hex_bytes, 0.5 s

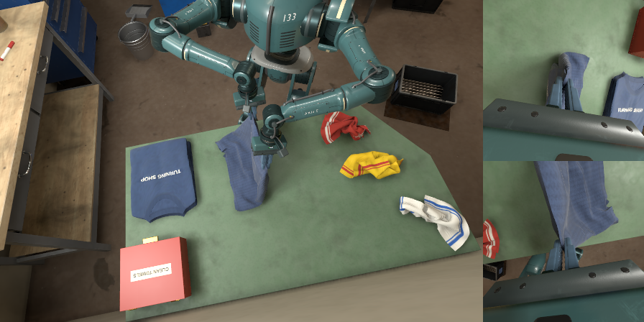R -23 835 540, 8 99 -14, -98 5 -18, 6. L 20 836 329, -12 91 -39, -97 -19 -15, 7. Base. Camera 1843, -7 92 38, 100 8 0

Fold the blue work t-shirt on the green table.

79C58AA768107A37F1F1874C5189AB8BA72D804F01800800800
